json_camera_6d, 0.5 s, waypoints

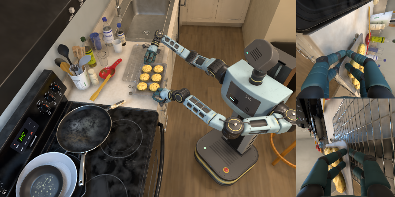R -3 -254 1529, -36 93 -1, 31 13 94, 0, tips 19 -4 129, 19 9 131, -19 8 131, -19 -6 130. L 50 -16 1336, -63 1 78, -52 -75 -41, 0, tips 19 7 130, 19 -6 130, -19 -13 131, -19 5 130. Camera 2001, -8 -62 -78
{"right": {"position": [-0.003, -0.254, 1.529], "rotation": [-0.881, -0.339, 0.330, 0.305, 0.127, 0.944], "gripper": 0.000, "thumb": [0.019, -0.004, 0.129], "index": [0.019, 0.009, 0.131], "middle": [-0.019, 0.008, 0.131], "ring": [-0.019, -0.006, 0.130]}, "left": {"position": [0.050, -0.016, 1.336], "rotation": [-0.580, 0.663, -0.473, -0.518, -0.749, -0.414], "gripper": 0.000, "thumb": [0.019, 0.007, 0.130], "index": [0.019, -0.006, 0.130], "middle": [-0.019, -0.013, 0.131], "ring": [-0.019, 0.005, 0.130]}}

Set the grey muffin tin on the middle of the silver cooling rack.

{"right": {"position": [-0.003, -0.251, 1.534], "rotation": [-0.884, -0.328, 0.332, 0.315, 0.105, 0.943], "gripper": 0.000, "thumb": [0.019, 0.003, 0.127], "index": [0.019, -0.019, 0.112], "middle": [-0.019, -0.015, 0.117], "ring": [-0.019, 0.013, 0.119]}, "left": {"position": [0.049, -0.016, 1.336], "rotation": [-0.580, 0.662, -0.474, -0.521, -0.749, -0.410], "gripper": 0.014, "thumb": [0.019, 0.016, 0.131], "index": [0.019, -0.016, 0.131], "middle": [-0.019, -0.017, 0.131], "ring": [-0.019, 0.016, 0.131]}}
